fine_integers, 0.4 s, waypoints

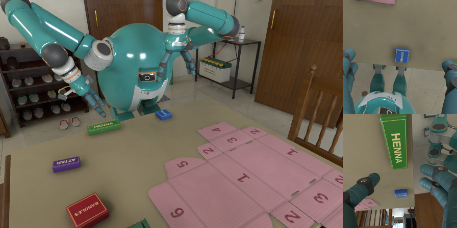R 317 -332 102, 8 46 -89, -98 17 0, 61, tips 0 -40 146, 12 38 147, -12 38 147. L 434 -70 216, 0 0 -100, 0 -100 0, 126, tips 0 75 145, 12 -74 147, -12 -74 147. Base. Camera 1090 -557 475, -72 51 -46, 58 82 0
31710,-33181,10238,-17603,21028,4378,6084,0,-3963,14554,1152,3827,14655,-1151,3835,14655,43373,-6998,21597,31412,8,-3,12610,0,7513,14545,1152,-7403,14656,-1152,-7403,14656,0,0,0

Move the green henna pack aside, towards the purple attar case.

31810,-33374,4883,-17871,20835,4460,4601,0,-3194,14454,1152,3238,14606,-1151,3246,14605,43383,-7004,21606,31415,9,-5,12610,0,7513,14545,1152,-7403,14656,-1151,-7403,14656,-2,2,0
